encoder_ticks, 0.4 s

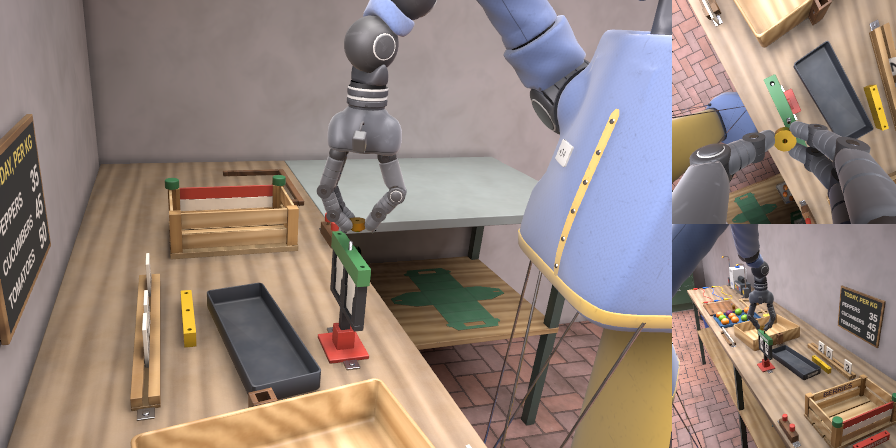R joints 140 5 -120 118 -44 34 -141, 563 124 238, -1 0 -100, 96 -28 -1, 16, tips 0 -22 176, 15 16 178, -15 17 178. Torso joints 647. Base. Camera 681 945 560, -9 -92 -38, -100 8 6
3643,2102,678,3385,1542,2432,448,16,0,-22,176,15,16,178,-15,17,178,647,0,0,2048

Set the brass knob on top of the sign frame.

3648,2097,662,3381,1556,2432,314,1,0,-4,169,15,3,172,-15,3,172,647,0,0,2048
